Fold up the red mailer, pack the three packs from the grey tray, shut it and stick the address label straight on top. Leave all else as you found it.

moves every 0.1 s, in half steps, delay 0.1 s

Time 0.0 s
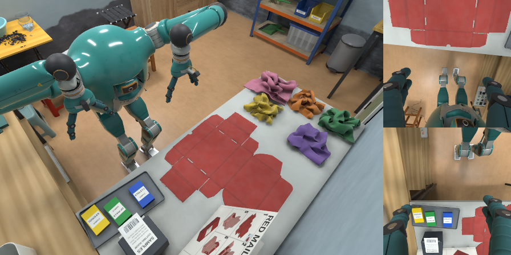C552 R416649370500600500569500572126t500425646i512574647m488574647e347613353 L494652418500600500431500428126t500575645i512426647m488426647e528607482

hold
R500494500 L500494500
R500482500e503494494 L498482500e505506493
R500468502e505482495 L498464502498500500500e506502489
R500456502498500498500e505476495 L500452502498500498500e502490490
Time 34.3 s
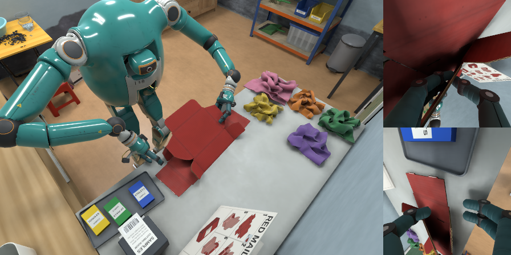C552 R466703363555582485437553557053t500464633i512534634m488534634e370629346 L536701418467545417562445445000t500515644i512505643m488494646e530671536

hold
hold
hold
hold
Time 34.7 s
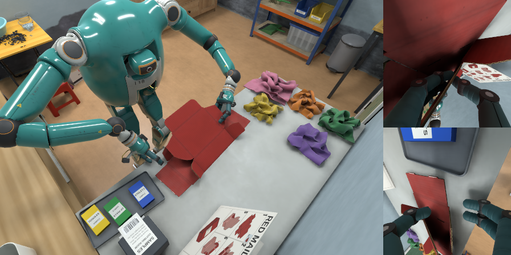C552 R466703363555582485437553557053t500464633i512534634m488534634e370629346 L536701418467545417563445445000t500515644i512505643m488494646e530671536

hold
hold
hold
hold
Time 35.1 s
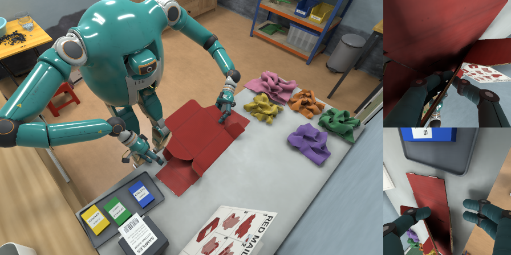C552 R466703363555582485437553557053t500464633i512534634m488534634e370629346 L536701418467546417563445445000t500515643i512504643m488494646e530671536

hold
hold
hold
hold
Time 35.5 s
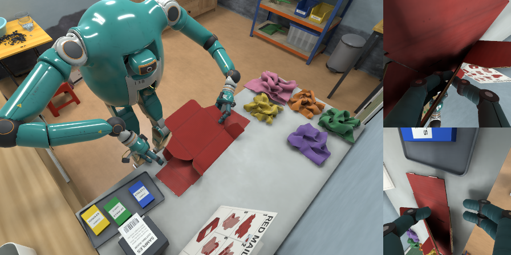C552 R466703363555582485437553557053t500464633i512534634m488534634e370629346 L536702418467546418563445444000t500514643i512504643m488494646e530671536

hold
hold
hold
hold
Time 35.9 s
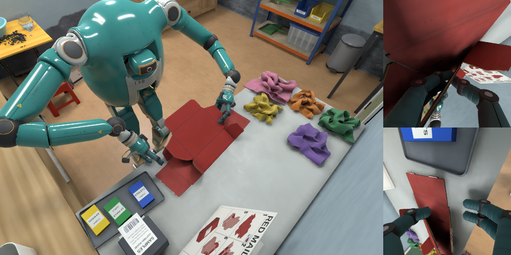C552 R467703363555582485437553557053t500464633i512534634m488534634e370629346 L536702419467546418563446444000t500514643i512504643m488494646e530671536

hold
hold
hold
hold
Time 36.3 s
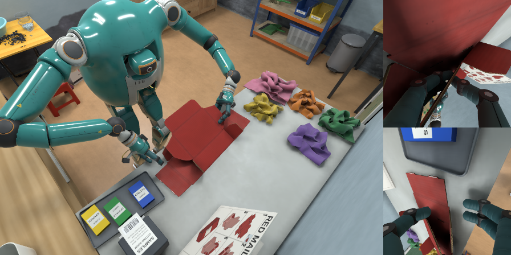C552 R467703363555582485437553557053t500464633i512534634m488534634e370629346 L536702419467547418563446444000t500514643i512503643m488493646e530671536

hold
hold
hold
hold
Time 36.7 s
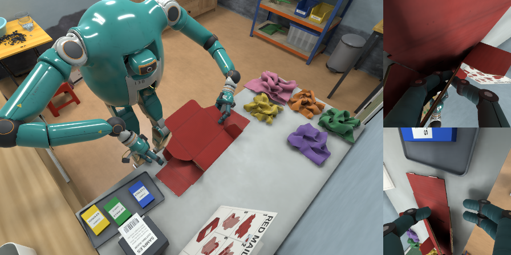C552 R467703363555582485437553557053t500464633i512534634m488534634e370629346 L536702419467547418563446444000t500513643i512503643m488493646e530671536

hold
hold
hold
hold
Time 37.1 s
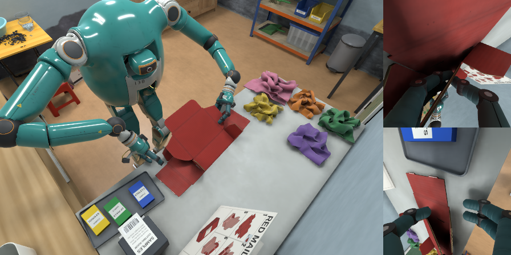C552 R467703363555582485437553557053t500464633i512534634m488534634e370629346 L536702419467547418563447444000t500513643i512503643m488493646e530671536

hold
hold
hold
hold
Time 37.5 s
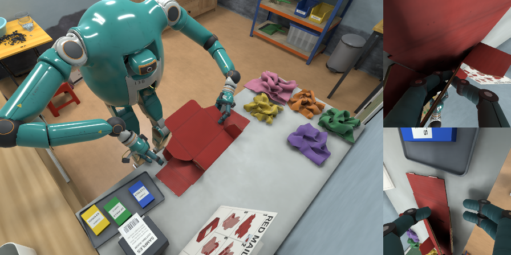C552 R467703363555582485437553557053t500464633i512534634m488534634e370629346 L536703419467547418563447444000t500513643i512503643m488493646e530671536

hold
hold
L502528498
L502532498
L502532500
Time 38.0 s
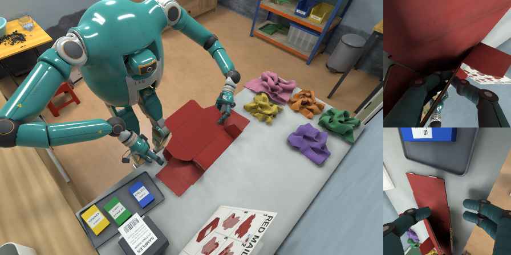C552 R467703363555582485437553557053t500464633i512534634m488534634e370629346 L536703418467547418563446444000t500514643i512503643m488493646e530671536

hold
hold
hold
hold
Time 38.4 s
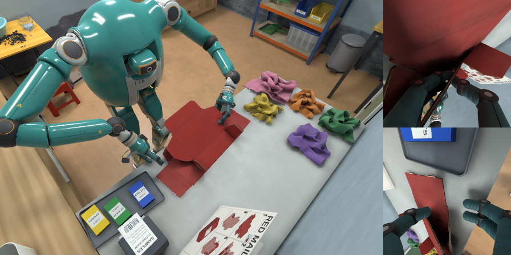C552 R466703363555582485437553557053t500464633i512534634m488534634e370629346 L536703418467546418563446444000t500514643i512504643m488493646e530671536

Rt500504497i500496497m500496497 L507514497
Rt500508497i500494498m500494498 L512500492511498506500
Rt500506498i500496499m500496499 L517486487
R502498498t500500499i500499499m500499499 L517476487509498504500
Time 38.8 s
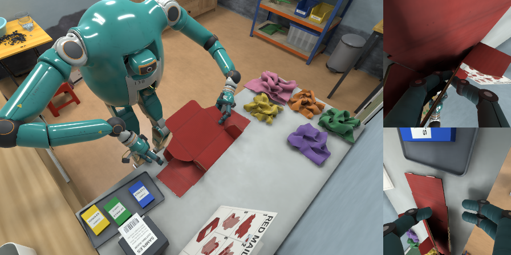C552 R466703363555582485437553557046t500468631i512531632m488531632e370629346 L537702418467547418563447444000t500513643i512503643m488493646e531671535

R502484500t500505499i500494499m500496499 L521470486511498506500i500517489
R502470500498500498500t500505497i500490497m500490497 L524468480512498511500
R502464500497500495500t500511495i500486495m500486495 L529468475513500515500t500474485i500520487m500523487
R504464503t500501500i500499500m500499500 L532470472515500517500
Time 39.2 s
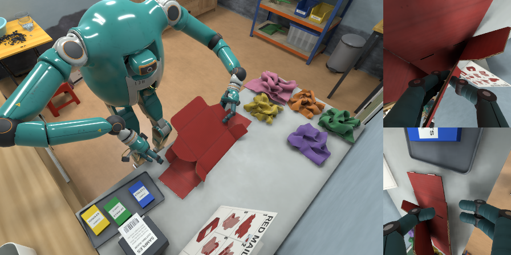C552 R467699363556582484437554557035t500473629i512525631m488526631e369626346 L541695414466550421566453442000t500511643i512500644m488494646e536666531

R504464501498498498500t500505499i500497499m500498499 L534474470517500518500
R507468505496498497500t500497502i500505502m500505502 L535480468517500518500
R528482532t500498502 L534486470517500518500i500521486m500520489
R551494561 L530492471517500520500
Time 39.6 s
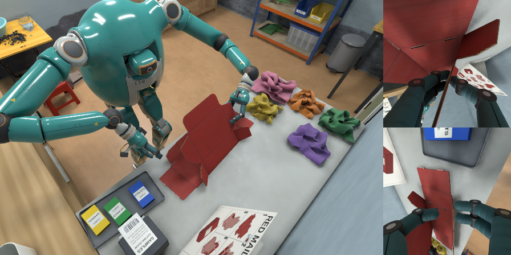C552 R468691363558580483438556555025t500478628i512520629m488521629e369622345 L548689408459554427571468437000t500511643i512500644m488495645e543661519

R563502574i500502501m500501501 L529494475520500522500
R563502574t500499500 L527498479524500525500
R561504573 L520502483520498520500
R561504573 L512508490514498513500
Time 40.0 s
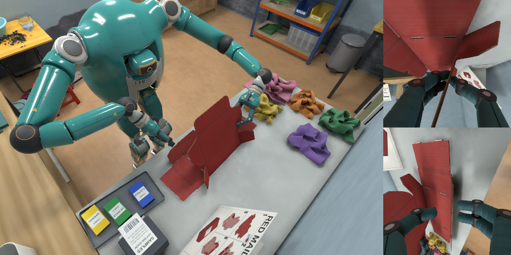C552 R480690378558580483438557555031t500475630i512523630m488524631e387634344 L554686402449557435574490434000t500511643i512500644m488495645e547655505

R563504574
R563502572
R563502574
R558502568 L502514500502500500500i500522486m500520490
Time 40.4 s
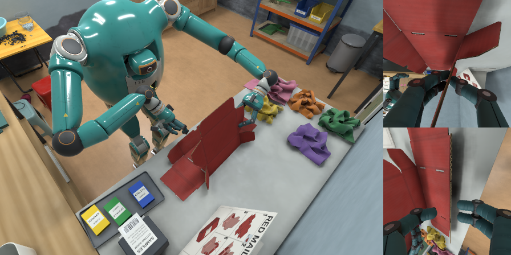C552 R494691393558580483438557555032t500475629i512524631m488524631e410644348 L555685401446557437575497434000t500511643i512500644m488495645e547653501

R535500541
R512500513
hold
R500502498
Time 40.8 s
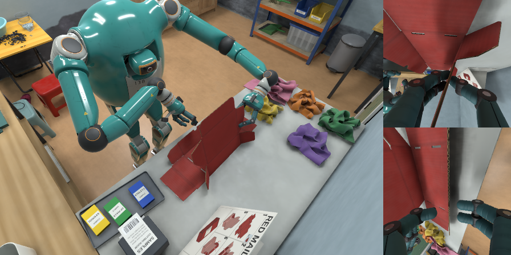C552 R502691403558580483438557555032t500475629i512524631m488524631e423648354 L555685401446556438575498433000t500511643i512500644m488495645e547653501

hold
hold
R500502500 Li500523485m500519490
hold
R500502500
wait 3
L502502498500500500500
hold
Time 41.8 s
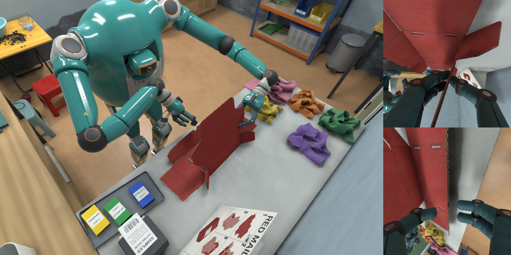C552 R502691403558580483438557555032t500475629i512524631m488524631e422648354 L555685401446556438575498433000t500511643i512500644m488495645e547653501

hold
hold
Li500523484m500518491
L500500500
hold
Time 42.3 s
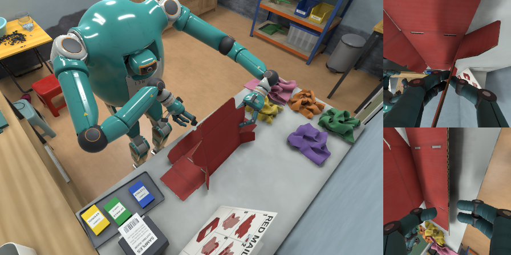C552 R502691403558580483438557555032t500475629i512524631m488524631e423648354 L556685401446556438575498433000t500511643i512500644m488495645e548653500

hold
hold
R509518496t500504500i500497500m500496500 Lt500478488i500520487m500514493
R518536489500502498500t500505500i500495500m500495500 Lt500491497i500508496m500506498
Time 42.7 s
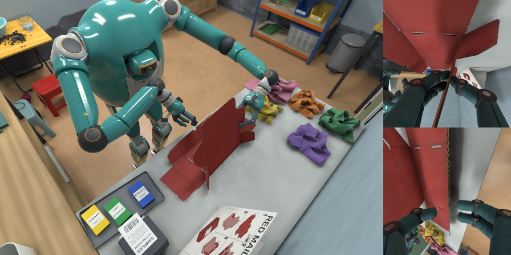C552 R502691403558580483438557555031t500475629i512524631m488524631e423648354 L556685401446556438575498433000t500511643i512500644m488495645e548653501

R521542488500504498500t500505500i500495500m500495500 Lt500501500i500499500m500499500
R521540486i500495500m500495500 Lt500502500i500498500m500498500
R521540486498502500500t500502500i500495500m500495500 Lt500503500i500497500m500497500
R519538487498502500500t500502500i500495500m500495500 L502504500t500503500i500496500m500496500
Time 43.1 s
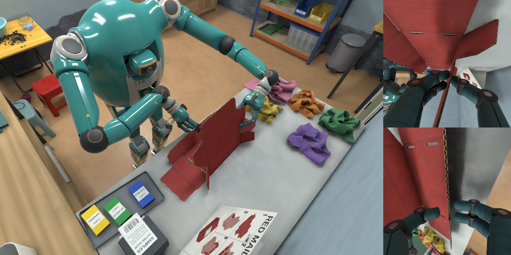C552 R507700400558579482440557556020t500480629i512518631m488518631e422652356 L556685401446556437575498434002t500514644i512498645m488493646e548653501

R511524494t500503500i500495500m500495500 L510512510502500500500t500513500i500482501m500485500
Rt500504500i500495500m500495500 L519518518t500521501i500474502m500478501
Rt500504500i500495500m500495500 L524516521t500526501i500468502m500472501
Rt500504500i500495500m500495500 L525510519t500528501i500469501m500471501
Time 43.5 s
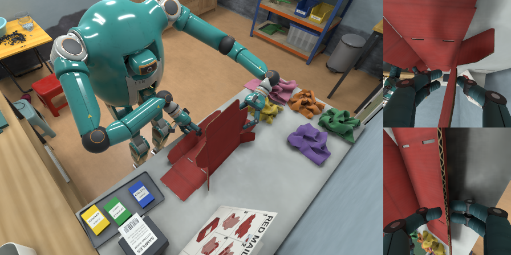C552 R509704398558579481440558556011t500484630i512512631m488512631e423654357 L559687403446557438575498433036t500530645i512478646m488476646e548653501

Rt500504500i500495500m500495500 L526508511502500498500t500528500i500470500m500471500
Rt500504500i500495500m500495500 L524506503504498499500t500518500i500479500
R500496498505502505500t500504500i500496500m500496500 L520506494508500502500t500507499i500488499
R500490500510502510500t500502500 L514508489510500502500m500495499
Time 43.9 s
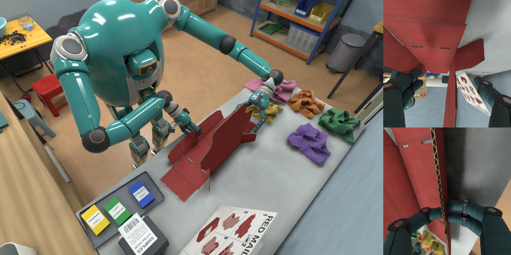C552 R509704399558579481440557556001t500488630i512507631m488507631e423654357 L564689405446558439575500434097t500560646i512445647m488446647e548652500

R500486500520500522500t500504497i500497497m500496497 L511506488510500502500t500499500
R498486500528500532500t500508494i500493495m500493495 L508506491510498502500i500499500m500499500
R498488500534500535500t500512491i500490493m500490493 L503506494509494498500
R498494502534500535500t500511493i500491495 L499508494507492495500
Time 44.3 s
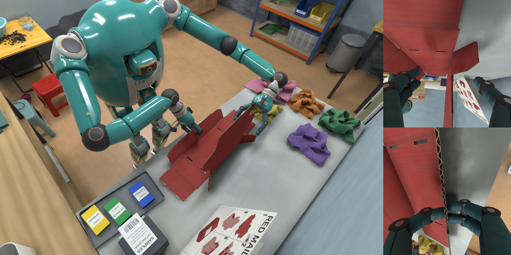C552 R508702399543590495432536565000t500490629i512505630m488506631e425648355 L566690403446562443576505435099t500559646i512443646m488442647e548648493

R497496504532500535500t500511493i500490495m500489494 L499508494507490493500
R497498504529500530500 L500508492505488493500
R497500504520500520500 L500510492507488493500
R497502504510500510500 L496514491509492496500
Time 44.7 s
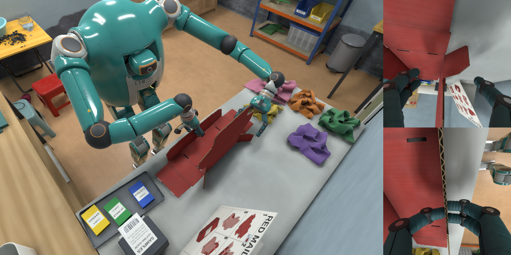C552 R507701400521596516428504569000t500490629i512505630m488505631e429644355 L566692402454567442581504441099t500559646i512442647m488443647e549649495

R498506502 L487516493510496500500
R498512500 L478522496511498504500
R500518500 L476524497513498505500
R500520500 L478522498514498503500
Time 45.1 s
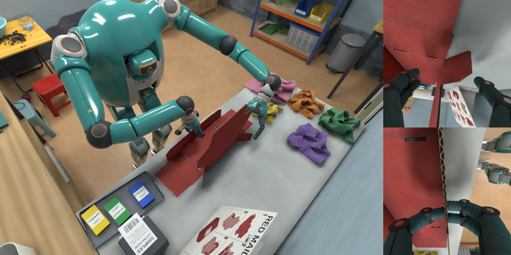C552 R507703400518597519428500569000t500490629i512505630m488505631e430645356 L563696400455572446583510445099t500559646i512442647m488443647e548649494

R500516500 L486512499510500502500
R498516502502500502500
hold
L502502498
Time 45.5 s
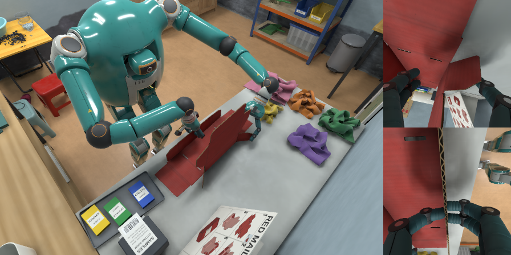C552 R507703400519596519428500569000t500490628i512505630m488505630e429646356 L560698401455574450583514446099t500559646i512442647m488443647e548649493

hold
R500514500 L502498500500500502500
R500514498503500505500 L499492514505506517500
R502514498506500509500 L497484528508506532500
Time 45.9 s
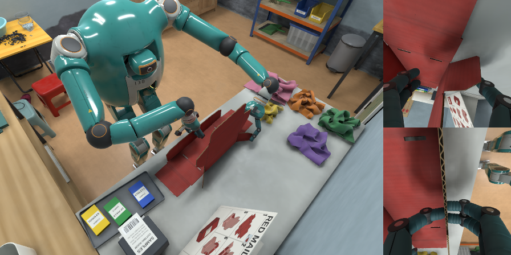C552 R507703400518596519428500569000t500490628i512505630m488505630e429646356 L560698401453573451582516445099t500559646i512442647m488443647e548649493

R503514496512500513500 L483484535507488536500
R503514496513500515500 L466488538511466537500
R503514496511500514500 L446492534519452540500
R502514498510500512500 L433490519522448545500
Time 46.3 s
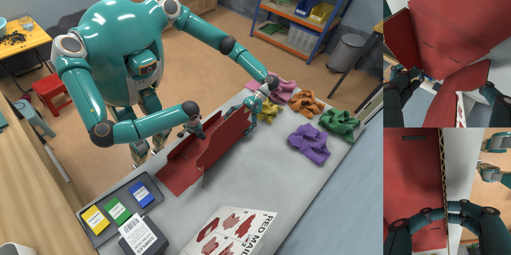C552 R508703399510596527428489568000t500490628i512505630m488505630e432646357 L555695409442563448581542460099t500559646i512442647m488443647e548652498

R500514500 L433490499525458540500
L445490481524470531500
L458486463523476527500t500498500
L469484451524478525500
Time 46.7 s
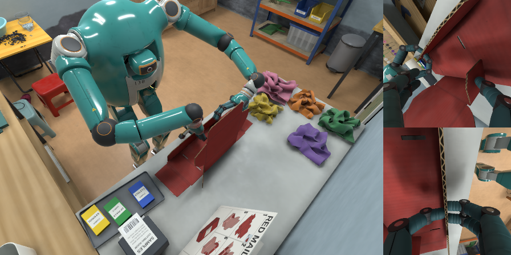C552 R508703399507595530428484568000t500490628i512505630m488505630e433646358 L541693407443558442574567494101t500560645i512442647m488443647e547655511

L480484447520480522500t500497500
L490486449515484517500t500497500
L494492456510490510500
L498496467503496505500
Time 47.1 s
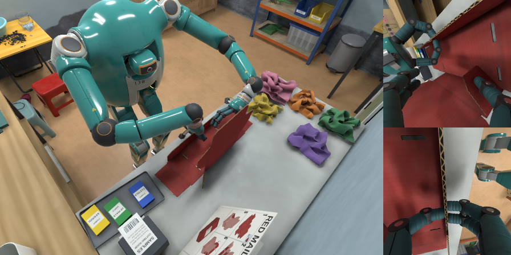C552 R508703399507595530428484568000t500490628i512505630m488505630e433646358 L537690397443558442563576513099t500559645i512442647m488443647e547654502

L500498482
L502498498502498502500
L506486530510490510500
L511472559519482518500e510490561
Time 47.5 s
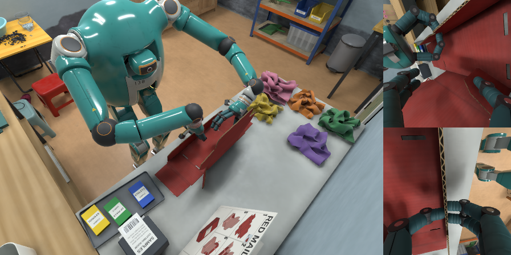C552 R508703399507595530428484568000t500490628i512505630m488505630e433646358 L537689394442557442560578517098t500558645i512442647m488443647e547653498

L506462573519482520500e512484576
L498458573517484518500t500501500e511474578
L492456572513486515500
L484460572512490513500
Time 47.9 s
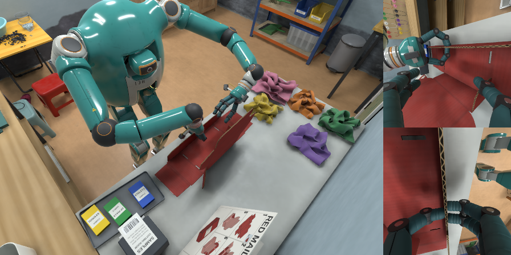C552 R508703399507595530428484568000t500490628i512505630m488505630e433646358 L538680410443558441546581535098t500558645i512442647m488443647e550649513

L465474573508494510500
L454490570
L454510560
Rt500511495i500491495m500490493 L463530544500500502500
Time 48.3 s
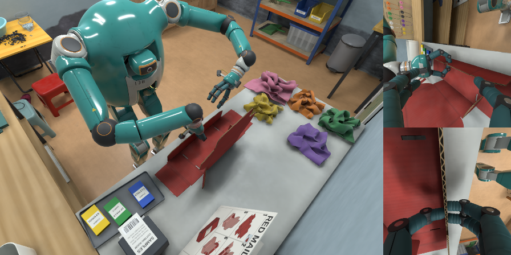C552 R508703399507595530428484568000t500490628i512505630m488505630e433646358 L530676425443558442541582541099t500558645i512442647m488443647e549643531

L482558521
L497574504
L503552496
L502520498
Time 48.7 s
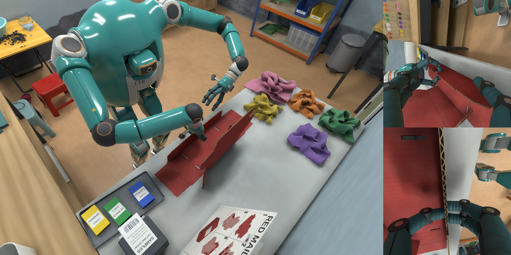C552 R508703399507595530428484568000t500490628i512505630m488505630e433646358 L526688429442557442540582541099t500558645i512442647m488443647e546646537

hold
hold
R498514502495500495500 L509506494t500496500i500504500m500504500
R495514503488502489500 L521512486i500503500m500502500
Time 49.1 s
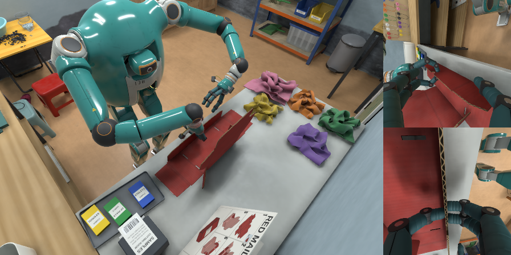C552 R508703399508595529428485568000t500490628i512505630m488505630e433646358 L526689429442557442540582541098t500558645i512442647m488443647e546648536

R495514503486502487500 L533510478t500489501i500508501m500508501
R498514502486502487500 L540506471t500499500i500502500m500502500
R498514500492502490500 L538504461t500492501i500508501m500508501
R500512500 L530502449t500485500i500514500m500513500
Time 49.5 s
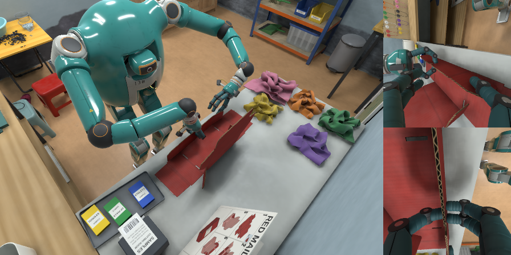C552 R508703399518596519428499570000t500490628i512505629m488505629e431646357 L533691424442557442540582541086t500551646i512448647m488448647e547650531

L515500442m500513500
L499500441t500508499i500494499m500494499
L484498446t500515499
L474500454t500517498
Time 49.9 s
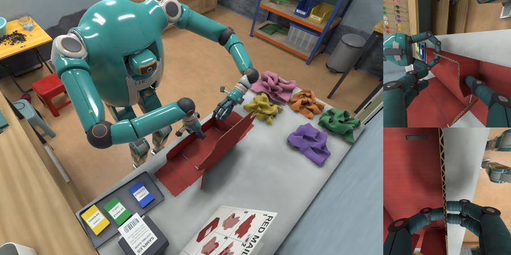C552 R508703399519596519429500570000t500490628i512505629m488504629e430646356 L535691412442557442540582541075t500547646i512455647m488454647e548652519

L466502465t500510499
L462502474t500505499e495512485
L464502485t500501500e493512493
L471502492t500498500
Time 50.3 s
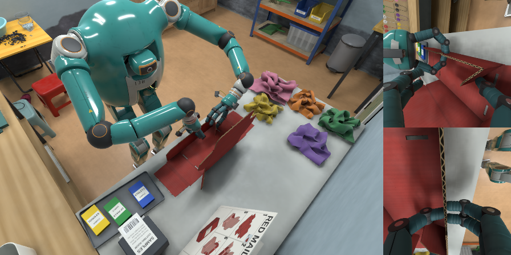C552 R508703399519596519429500570000t500490628i512505629m488505629e430646356 L528691405442557442540582541096t500561644i512448646m488448647e548653512

L482502497t500497500
L498502500t500495501
L529498508t500495501
L555494519t500495501
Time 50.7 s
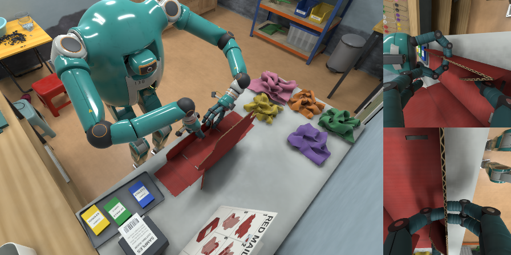C552 R508703399519596519429500570000t500490628i512505629m488505629e430646356 L526691405442557442540582541093t500558645i512448646m488448647e547654512

L569498544t500496501
L566504568
L538502587t500499500
L507500597
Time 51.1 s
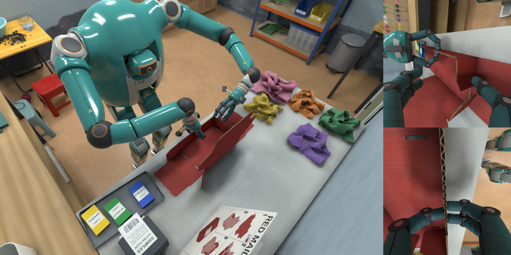C552 R508703399519596519429500570000t500490628i512505629m488505629e430646356 L539690416443557441540582541089t500554646i512448646m488447647e548652518

R500506498503500505500 L499500598
R503500496506500509500 L509502591
R508488491511498514500 L533512580
R510474490517498520500 L556520566
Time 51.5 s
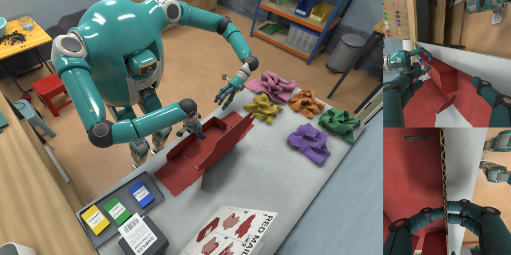C552 R508703399514596522429494570000t500490629i512505630m488505630e431645357 L541690437443557441540582541089t500554645i512448646m488447647e546647537

R513466488520500520500 L569520544
R510468490519500520500 L571520524
R507476493513500515500 L565518492
R505484495510500510500 L551514467
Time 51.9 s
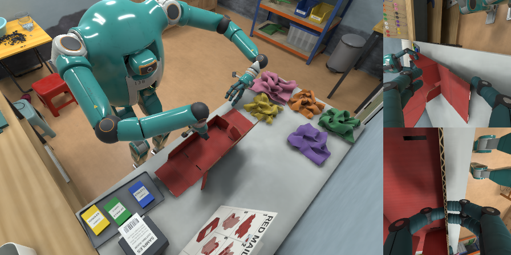C552 R510696397501594535431475568000t500490629i512505630m488505630e437642359 L556694445442557441540582541089t500554645i512448646m488447647e545646539

L520506459
L491502464
L473500470
L470498474
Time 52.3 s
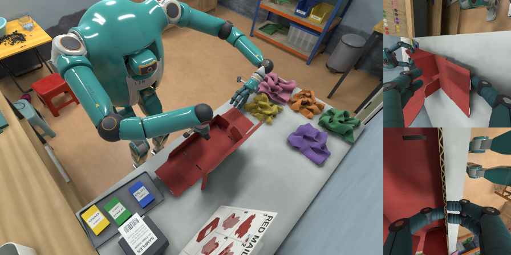C552 R511694396498592538432471567000t500490629i512505630m488505630e439641360 L558696437442557442540582541089t500554645i512448646m488447647e547649529

L480500486
hold
R498508502497500495500
R495516505490500490500
